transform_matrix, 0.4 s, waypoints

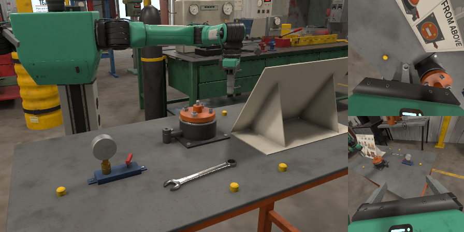R 445 -82 336, 47 70 -53, 82 -58 -4, 110. L 357 681 139, 1 0 -100, 90 -43 1, 18. Base. Camera 1394 374 426, -94 8 -35, 9 100 -2
right matrix: 0.335 0.816 0.472 0.445 0.413 -0.577 0.705 -0.082 0.847 -0.042 -0.530 0.336; gripper: 0.110
left matrix: 0.427 0.904 0.015 0.357 0.904 -0.427 0.004 0.681 0.010 0.012 -1.000 0.139; gripper: 0.018
base: 0.000 0.000 0.000

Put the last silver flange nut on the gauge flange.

right matrix: 0.336 0.816 0.471 0.444 0.413 -0.577 0.704 -0.081 0.846 -0.042 -0.531 0.336
left matrix: -0.265 0.964 0.010 0.402 0.964 0.265 -0.001 0.641 -0.004 0.009 -1.000 0.152; gripper: 0.013
